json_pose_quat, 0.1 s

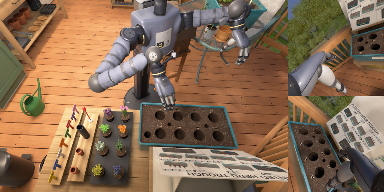R 481 -256 1105, 0 0 -100, 100 0 0, 96, tips 15 -12 123, 21 106 124, 4 106 125, -13 107 122, -28 104 102. L 486 167 1191, 0 0 -100, -100 0 0, 96, tips 15 12 123, 21 -106 124, 4 -106 125, -13 -107 122, -28 -104 102. Base. Camera 756 -579 1699, -47 33 -82, 54 84 4
{"right": {"position": [0.481, -0.256, 1.105], "rotation": [0.001, -0.707, -0.707, 0.000], "gripper": 0.096, "thumb": [0.015, -0.012, 0.123], "index": [0.021, 0.106, 0.124], "middle": [0.004, 0.106, 0.125], "ring": [-0.013, 0.107, 0.122], "little": [-0.028, 0.104, 0.102]}, "left": {"position": [0.486, 0.167, 1.191], "rotation": [0.001, 0.707, -0.707, -0.001], "gripper": 0.096, "thumb": [0.015, 0.012, 0.123], "index": [0.021, -0.106, 0.124], "middle": [0.004, -0.106, 0.125], "ring": [-0.013, -0.107, 0.122], "little": [-0.028, -0.104, 0.102]}, "base": [0.000, 0.000, 0.000]}

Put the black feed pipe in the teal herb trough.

{"right": {"position": [0.481, -0.256, 1.106]}, "left": {"position": [0.485, 0.167, 1.191], "rotation": [0.000, 0.707, -0.707, 0.000]}, "base": [0.000, 0.000, -0.121]}
